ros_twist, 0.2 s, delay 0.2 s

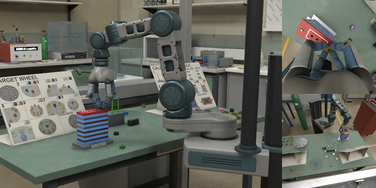R 535 26 1024, 0 0 -100, -60 -80 0, 18, tips 0 -19 156, 18 0 157, 0 19 157, -19 0 157. Base. Camera -112 1550 1342, 30 -94 -16, -95 -30 1

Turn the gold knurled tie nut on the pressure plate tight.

twist: {linear: {x: 0.000, y: 0.000, z: 0.000}, angular: {x: 0.00, y: 0.00, z: -0.17}}
gripper: {position: 0.003}
thumb: {thumb_x: 0.000, thumb_y: 0.038, thumb_z: -0.028}
index: {index_x: -0.056, index_y: 0.000, index_z: -0.053}
middle: {middle_x: 0.000, middle_y: -0.056, middle_z: -0.057}
ring: {ring_x: 0.061, ring_y: 0.000, ring_z: -0.056}
cmd_vel: {linear: {x: 0.000, y: 0.000}, angular: {z: 0.00}}
